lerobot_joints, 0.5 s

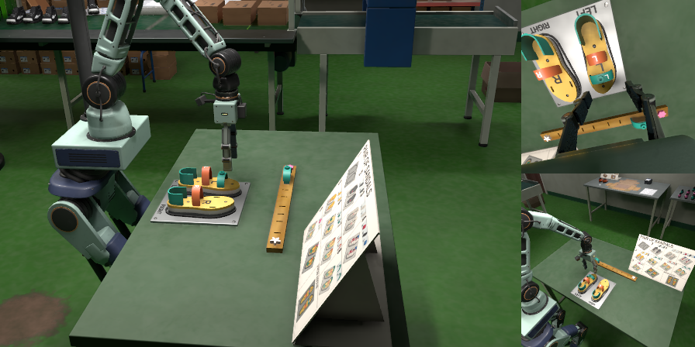R joints -2 18 -20 118 9 45 -23, 422 -108 932, 0 0 -100, 0 100 0, 77. Torso joints 328. Base. Camera 719 -1611 1616, -12 89 -43, 99 13 -3
{"j1.pos": -2.4, "j2.pos": 18.0, "j3.pos": -20.2, "j4.pos": 118.5, "j5.pos": 8.7, "j6.pos": 45.0, "j7.pos": -23.3, "grip.pos": 56, "t1.pos": 327.8, "forward.pos": 0.0, "left.pos": 0.0, "turn_left.pos": 0.0}

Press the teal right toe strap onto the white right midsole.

{"j1.pos": -5.9, "j2.pos": 30.9, "j3.pos": -16.8, "j4.pos": 99.1, "j5.pos": 10.9, "j6.pos": 51.8, "j7.pos": -15.6, "grip.pos": 56, "t1.pos": 327.7, "forward.pos": 0.0, "left.pos": 0.0, "turn_left.pos": 0.0}
